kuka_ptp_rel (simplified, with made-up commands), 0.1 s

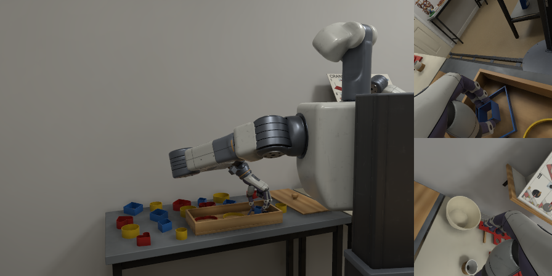R joints 76 54 -44 109 -115 99 -139, 556 -285 1141, 0 0 -100, 100 0 0, 96, tips 15 -12 123, 21 106 124, 4 106 125, -13 107 122, -28 104 102. L joints 63 49 -76 94 108 -73 -76, 474 171 850, 0 0 -100, 38 92 0, 25, tips 15 -25 125, 24 -65 126, 6 -65 125, -10 -42 56, -22 -42 51. Torso joints 687. Base. Camera -766 446 1281, 99 -5 -11, -6 -100 -3

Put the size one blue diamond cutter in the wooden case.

R: PTP_REL {A1 0.03, A2 -0.05, A3 -0.02, A4 -0.06, A5 -0.02, A6 0.02, A7 -0.02}
L: PTP_REL {A1 -0.20, A2 -0.09, A3 0.00, A4 -0.28, A5 -0.06, A6 0.06, A7 -0.26}
L: GRIP(10.8)
